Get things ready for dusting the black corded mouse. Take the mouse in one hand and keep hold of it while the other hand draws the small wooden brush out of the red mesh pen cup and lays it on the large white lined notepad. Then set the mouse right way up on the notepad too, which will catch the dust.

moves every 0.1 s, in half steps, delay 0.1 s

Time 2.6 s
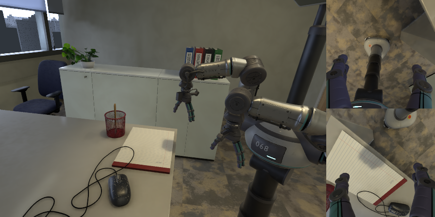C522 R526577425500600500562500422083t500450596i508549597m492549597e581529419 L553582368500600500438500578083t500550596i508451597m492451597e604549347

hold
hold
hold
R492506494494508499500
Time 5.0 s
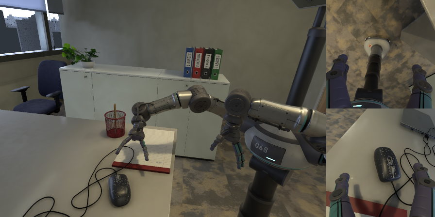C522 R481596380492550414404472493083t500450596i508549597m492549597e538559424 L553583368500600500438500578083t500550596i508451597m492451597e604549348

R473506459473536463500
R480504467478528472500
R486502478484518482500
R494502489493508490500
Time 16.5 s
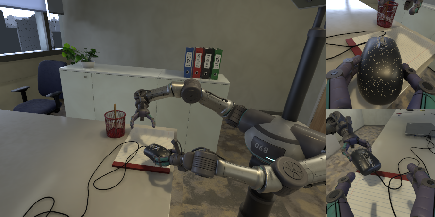C522 R486584416509530405401496490068t500460597i508539597m492540597e535557447 L507597385437537568572494570054t500533596i508470597m492467597e589587354

R457486593485550504500t500505500i500495500m500490500
R453488588483550503500t500505500i500495500m500496500
R450488585483548503500t500506500i500497500m500497500
R449490578482546505500t500501500i500494500m500496500
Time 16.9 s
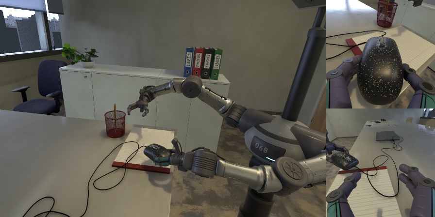C522 R476581436473519405404495526051t500468597i508530597m492529597e537556458 L507597385437537568572494570054t500533596i508470597m492467597e589587354

R448492571482544505500t500496500i500499500m500499500
R452492561482540505500t500499500i500499500m500499500
R456494552485536504500
R468496536489526504500t500510499i500493499m500493499
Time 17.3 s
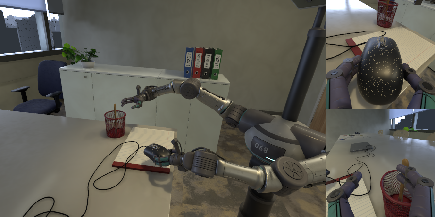C522 R465579451444506417417498556048t500467597i508527597m492527597e537561465 L507597385437537568572494570054t500533596i508470597m492467597e589587354

R482496520494514504500t500501500i500501500m500500499
R494498508497506501500t500501500i500500501m500500499
Rt500499499i500503500m500503500
Rt500500499i500502500
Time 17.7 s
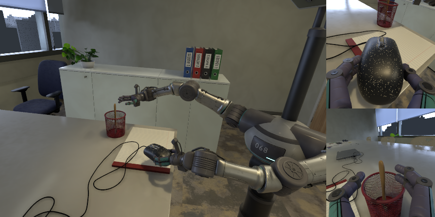C522 R460579457434500425425499566042t500472597i508525597m492525596e536563466 L507597385437537568572494570054t500533596i508470597m492467597e589587354

R500498500
hold
Rm500501500
R501500498t500502500i500498500m500498500
R496504494t500505500i500495500m500495500
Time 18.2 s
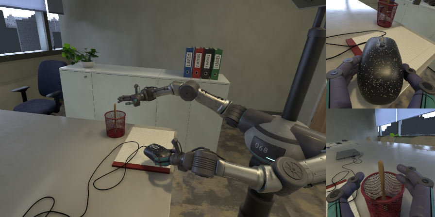C522 R460579457434500425425500566044t500472596i508527597m492527597e536563466 L507597385437537568572494570054t500533596i508470597m492467597e589587354

R491508487
R482514476t500505500i500495500m500495500
R477516469t500505500i500495500m500496500
R477514469t500503500i500497500
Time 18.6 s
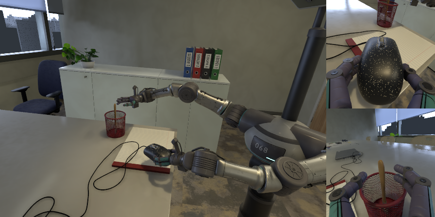C522 R457581453434500425425500566034t500477596i508522597m492522597e534567464 L507597385437537568571494570054t500533596i508470597m492467597e589587354

R479510475497500501500t500508499i500494499m500494499
R486506483t500501500i500499500m500499500
R492502490500500500500t500504499i500496499m500496499
Rt500498501i500501501m500501501
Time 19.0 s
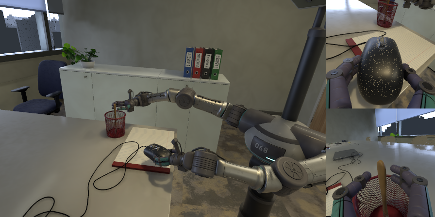C522 R453583449434499425425500566025t500482595i508518596m492518596e532572462 L507597385437537568572494570054t500533596i508470597m492467597e589587354

Ri500501500
hold
Rt500503500i500496500m500497500
Rt500505500i500495500m500494500
Rt500505500
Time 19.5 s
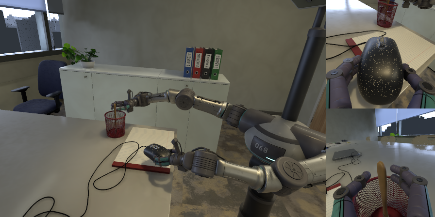C522 R452583448434500425425500566025t500482596i508517597m492518597e532573462 L507597385437537568572494570054t500533596i508470597m492467597e589587354

Rt500505500i500495500m500494500
Rt500505500i500495500m500494500
Rt500505500i500495500m500494500
Rt500505500i500495500m500494500
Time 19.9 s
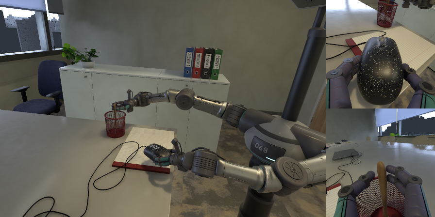C522 R452583448434500425425500566012t500488596i508512597m492511597e532573462 L507597385437537568572494570054t500533596i508470597m492467597e589587354

Rt500505500i500495500m500494500
Rt500505500i500495500m500494500
Rt500505500i500495500m500494500
Rt500500499i500495500m500499499
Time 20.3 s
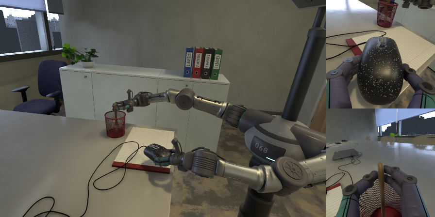C522 R452583448434500425425500566003t500492597i508507597m492506598e532573462 L507597385437537568572494570054t500533596i508470597m492467597e589587354

Rt500505498i500497499m500496498
Rt500510494i500493496m500492495
Rt500516492i500491495m500489495
Rm500489494
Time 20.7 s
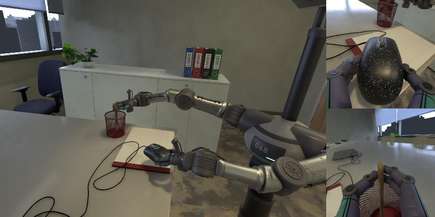C522 R452583448434500425425500566000t500493596i508505597m492504597e532573462 L507597385437537568572494570054t500533596i508470597m492467597e589587354

Rt500513493i500491495m500489495
Ri500490495
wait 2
R500486500500504500500
R503468499500510500500
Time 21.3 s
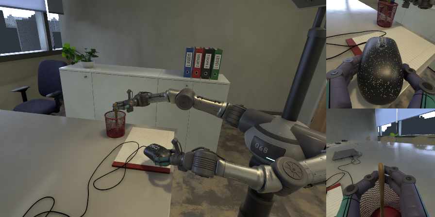C522 R452583448434500425425500566000t500494596i508505597m492504597e532571462 L507597385437537568572494570054t500533596i508470597m492467597e589587354

R506442496500516500500
R508420497500522500500e531414495
R508408497500524500500
R510408498502526501500
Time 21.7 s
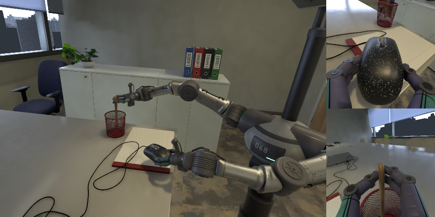C522 R453570448425500434434500575000t500494596i508505597m492504597e538555460 L507597385437537568572494570054t500533596i508470597m492467597e589587354

R514416493504524500500
R520428485512518499500
R536450470529508498500
R553476456546498497500
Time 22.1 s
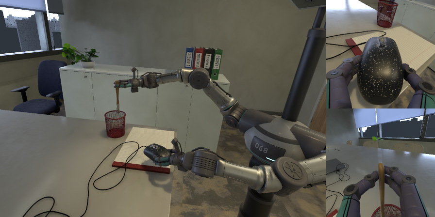C522 R457553446416504446446495584000t500494595i508505597m492504597e547541453 L507597385437537568572494570054t500533596i508470597m492467597e589587354

R561506453555488499500
R562528456560480499500
R560546461562474500500
R559556468563470503500
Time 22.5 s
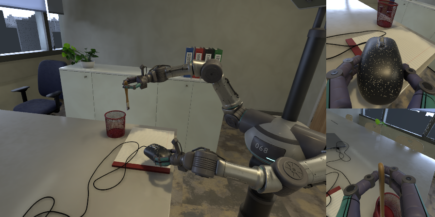C522 R468555437420524445440467573000t500494595i508505597m492504597e554534446 L507597385437537568572494570054t500533596i508470597m492467597e589587354

R556566473563468503500
R552570478561466502500
R549578481561464502500
R550582483563464503500e509498471
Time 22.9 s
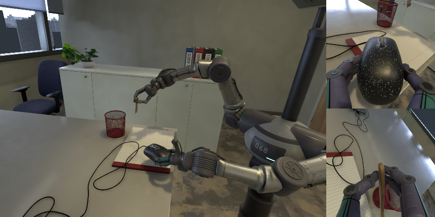C522 R480569431432548445429440536000t500494596i508505597m492504597e559532438 L507597385437537568572494570054t500533596i508470597m492467597e589587354

R550586483561464502500e508500468
R548586487559462501500
R543584489553464500500
R537576491547470499500
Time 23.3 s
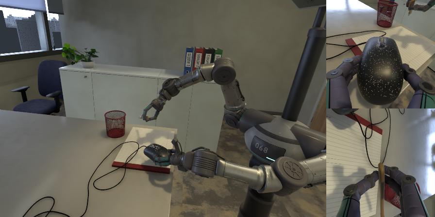C522 R490587428445570455426434487000t500494596i508505597m492504597e561532431 L507597385437537568572494570054t500533596i508470597m492467597e589587354

R532564493538476498500
R525552494529480498500
R515544496519486498500
R510538498512492499500
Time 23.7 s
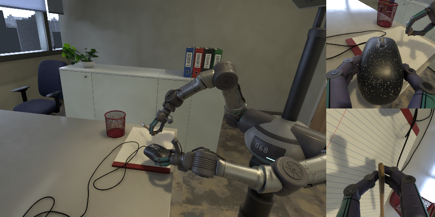C522 R497602427453582468431443455000t500494595i508505596m492504597e560535424 L507597385437537568572494570054t500533596i508470597m492467597e589587354

R504532500
R502526501
R502518501
R500512500t500509496i500492496m500491496
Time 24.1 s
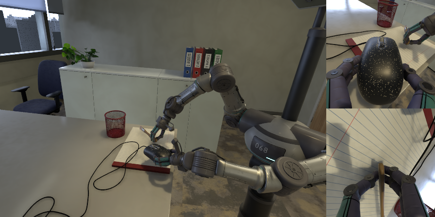C522 R498609427454584470433446450000t500494595i508505596m492504597e557537424 L507597385437537568572494570054t500533596i508470597m492467597e589587354

Rt500503499i500497499m500497499
Rt500499500i500501500m500501500
hold
Ri500501500m500501500
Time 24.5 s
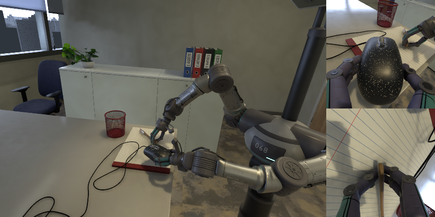C522 R498611427454584470433446450002t500492596i508506597m492505597e556537424 L507597385437537568572494570054t500533596i508470597m492467597e589587354

Rt500500499i500501500m500501500
Rt500497500i500503500m500503500
Rt500492500i500506500m500508500
Ri500506500m500507499
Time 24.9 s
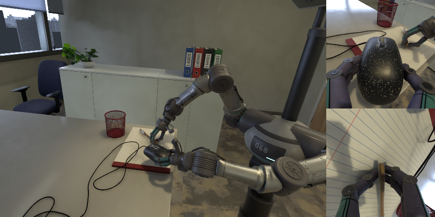C522 R498611426454584470433446450004t500492596i508508597m492507597e556537424 L507597385437537568572494570054t500533596i508470597m492467597e589587354

Rt500495500
Rt500495501
hold
Rt500495501
hold
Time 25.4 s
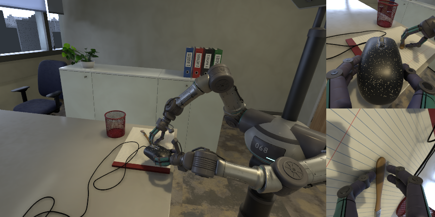C522 R498610426454584470433446450015t500487595i508514597m492514596e556537424 L507597385437537568572494570054t500533596i508470597m492467597e589587354

Rt500494502
Rt500494502
hold
R502500501t500491502i500502500m500502500
R505498503t500486502i500506500m500506500
R509494504t500481501i500509500m500509500
R514482509t500476500i500511500m500511500 L502500501
R518468513t500473498i500512500m500512500 L500502504500498500500
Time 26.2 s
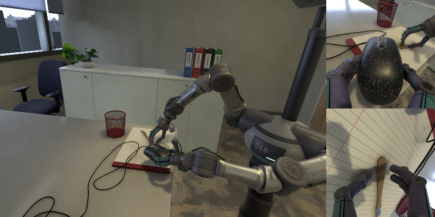C522 R499609427454584470433446450028t500480596i508519597m492520597e557537424 L507597385437537568572494570054t500533596i508470597m492467597e589587354

R519452516t500474496i500512500m500512500 L499506513499492502500
R517440516t500490499i500513500m500512500 L498512523498486504500
R511436529t500498501i500513500m500512500 L495518535497480505500
R502436543t500500502i500513500m500513500 L488522545496478505500
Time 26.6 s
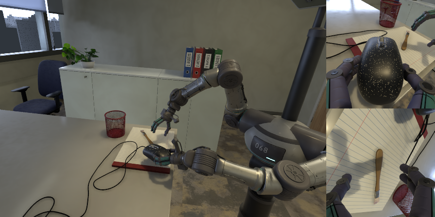C522 R503599430454584470433446450067t500454594i508533597m492533597e564533424 L506599388432537563566496575054t500533596i508470597m492467597e590588352

R493440558t500496502i500512500m500513500 L482524549496478505500
R489450563i500510499m500511499 L478522547496478505500
R489464552t500496500m500507499 L480522535497484503500
R492476536t500498500m500503500e488504508 L485526524497490503500
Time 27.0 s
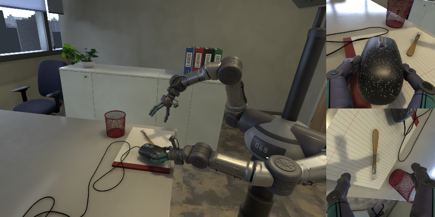C522 R501586443454584470433446450083t500451596i508548597m492548596e565530430 L502605398421537549553501585054t500533596i508470597m492467597e588588358

L492526512497494501500
R498496504i500501500 L498520504
L502512501
L502506501
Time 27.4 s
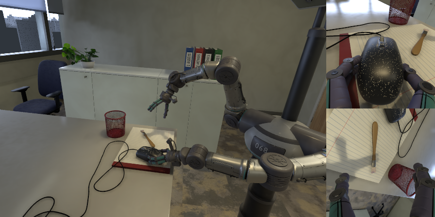C522 R500585446454584470433446450083t500450596i508549596m492550597e564531430 L500609400419537546551502586054t500533596i508470597m492467597e587589361

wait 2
Lt500488499i500509499m500512499
Lt500499500i500500501m500500501
Lt500501500i500499500m500499500
Lm500499500
Lt500501500i500499500
Li500499500m500499500
L500500500t500505500i500495500m500495500
Lt500507500i500491500m500492500
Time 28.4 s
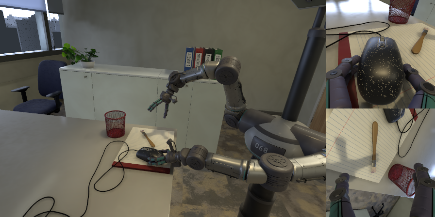C522 R500585446454584470433446450083t500450596i508550597m492550597e564531430 L501610400419537546551502586059t500536596i508467597m492465597e587590361

Lt500506500m500494500
Lt500503500m500497500
Lm500501500
Lm500501500
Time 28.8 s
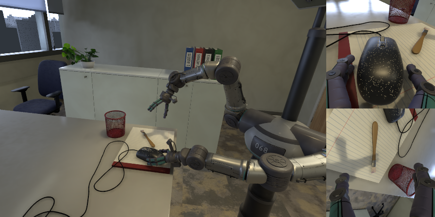C522 R500585446454584470433446450083t500450596i508550597m492550597e564531430 L500610400419537546551502586072t500542596i508459597m492458597e587590362

L503494499t500502500i500498500m500498500
L506482496t500505500i500494500m500494500
L513464491t500507500i500492500m500492500
L522444486t500506500
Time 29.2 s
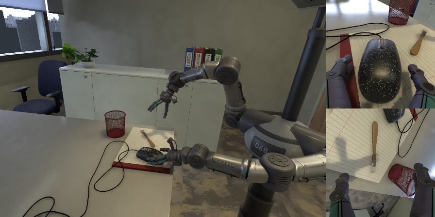C522 R500585446454584470433446450083t500450596i508550597m492550597e564531430 L501607399419537546551502586079t500545596i508455597m492455597e588588360

L533432480e516424450
L541424477e527422446
L539434478e527442455
L529450485e522460471
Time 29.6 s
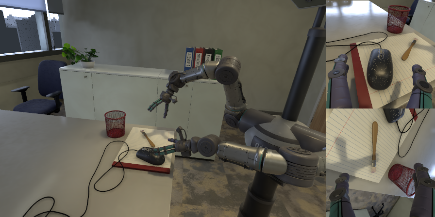C522 R500585446454584470433446450083t500450596i508550597m492550597e564531430 L508593395419537546551502586083t500550596i508450597m492451597e591575350

L517470492
L506488496
hold
L500500500
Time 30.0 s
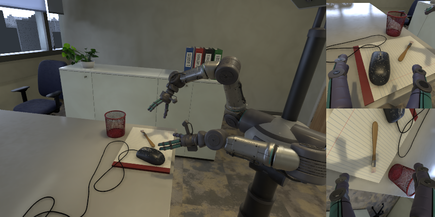C522 R500585446454584470433446450083t500450596i508550597m492550597e564531430 L511588393419537546551502586083t500550596i508450597m492451597e594569346

hold
hold
hold
hold
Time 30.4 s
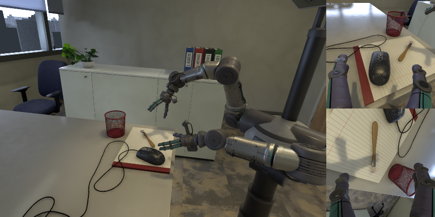C522 R500585446454584470433446450083t500450596i508550597m492550597e564531430 L511588393419537546551502586083t500550596i508450597m492451597e594569346

hold
hold
hold
hold
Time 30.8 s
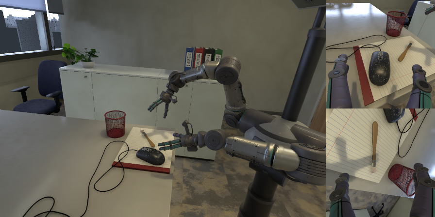C522 R500585446454584470433446450083t500450596i508550597m492550597e564531430 L511588393419537546551502586083t500550596i508450597m492451597e594569346

done
